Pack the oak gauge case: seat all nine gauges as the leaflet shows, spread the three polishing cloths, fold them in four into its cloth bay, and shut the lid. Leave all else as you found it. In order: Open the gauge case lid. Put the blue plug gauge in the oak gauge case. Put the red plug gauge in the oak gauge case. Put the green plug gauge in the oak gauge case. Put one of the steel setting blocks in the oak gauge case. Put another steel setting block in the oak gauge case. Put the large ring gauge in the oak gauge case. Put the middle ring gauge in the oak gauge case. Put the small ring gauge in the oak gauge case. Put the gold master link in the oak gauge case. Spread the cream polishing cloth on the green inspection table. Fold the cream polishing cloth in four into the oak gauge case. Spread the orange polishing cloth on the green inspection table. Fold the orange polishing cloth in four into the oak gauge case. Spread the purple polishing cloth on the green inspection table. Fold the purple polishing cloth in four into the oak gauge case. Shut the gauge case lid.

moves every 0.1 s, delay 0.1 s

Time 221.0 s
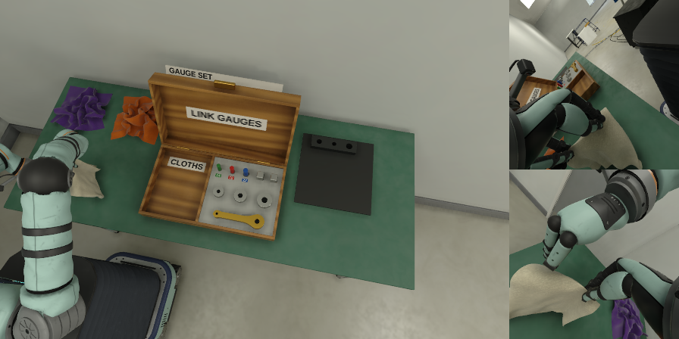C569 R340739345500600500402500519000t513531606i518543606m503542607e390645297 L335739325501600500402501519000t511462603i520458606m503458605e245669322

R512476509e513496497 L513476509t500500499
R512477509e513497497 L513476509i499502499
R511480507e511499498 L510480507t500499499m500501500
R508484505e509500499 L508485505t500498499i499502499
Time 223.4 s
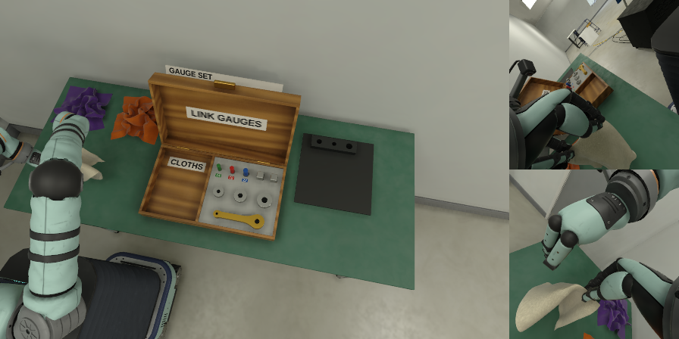C569 R346725351500600500402500519000t513531606i518543606m503542607e398642294 L342725331501600500402501519000t511462603i519458605m503458606e251663323

hold
hold
hold
hold
hold
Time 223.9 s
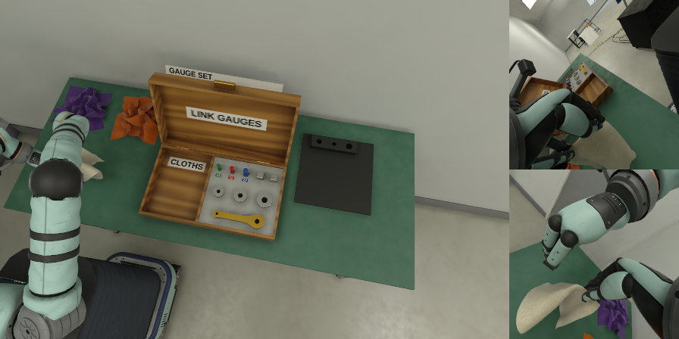C569 R346725351500600500402500519000t513531606i518543606m503542607e398642294 L342725331501600500402501519000t511462603i519458605m503458606e251663323

Lt500499499m500501499
hold
Li500502500
R499499496 L498499497t499504501i501498501m499496501
R497499493 L494499495500498500500t499517502i501486502m499487501
R495500489 L490498493500497500500t499527501i500476501m499477502
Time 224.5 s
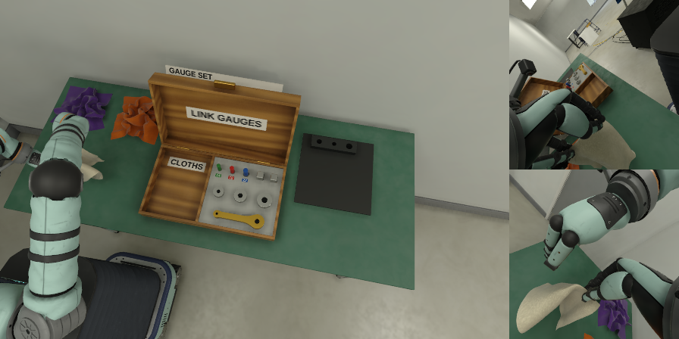C569 R346726350500600500402500519000t513531606i518543606m503542607e398641294 L342725330501600500402501519000t511464602i520457606m503457605e250663323

R493501485 L486497491500496500500t500525501i501477500m500479500
R491502482 L482497489500495501500i499483499m501485499
R490504480 L479497487500494501500t501507500i498492498e481488488
R491509485 L478497486500493500500t501502500
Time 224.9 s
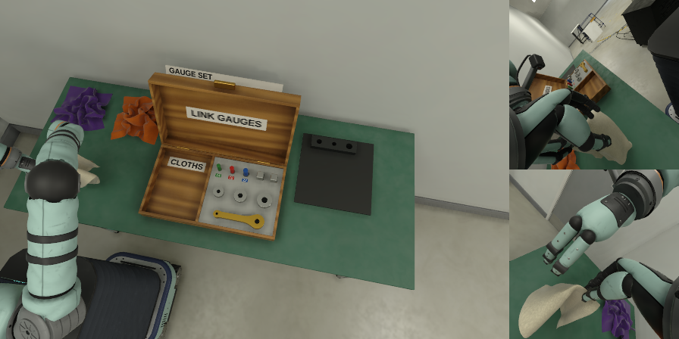C569 R343727343500600500402500519000t513531606i518543606m503542607e398639293 L335725326500600500401500512044t511490604i520432607m503434606e244661320

R494514493 L478497486500493500500t501500500
R497518502 L481499490500493500500m500499500
R499521508 L485501494499492500500t501499501i499500500
R501521511 L488502496499492501500
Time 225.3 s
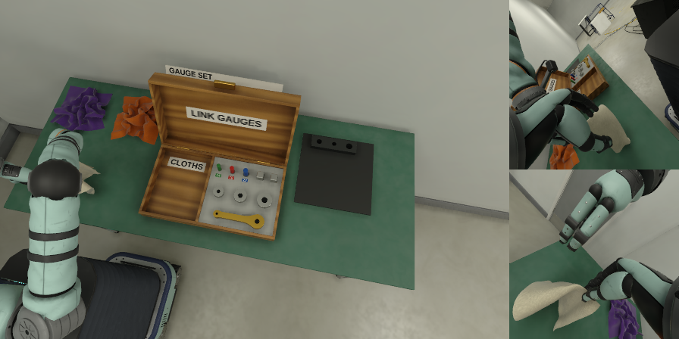C569 R340734342500600500402500519000t513531606i518543606m503542607e397642295 L325724322501600501400501500046t512491604i518431606m503432605e235656313

R502520512 L490503498500491501500
R502520512 L492503498500491500500
R502519513 L492503498500491500500
R502519513 L492504499500491501500
